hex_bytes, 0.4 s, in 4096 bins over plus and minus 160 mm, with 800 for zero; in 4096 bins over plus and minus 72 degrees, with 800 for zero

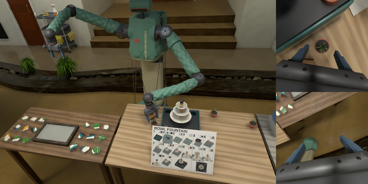R -774 721 1511, 0 100 0, -93 0 37, 110. L 24 1179 1118, 15 97 -22, -84 1 -54, 80. Base. Camera 1263, -6 62 79, 100 9 0

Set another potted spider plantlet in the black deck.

8008008008008008000007FD8089A57F67FF7FD455800800800
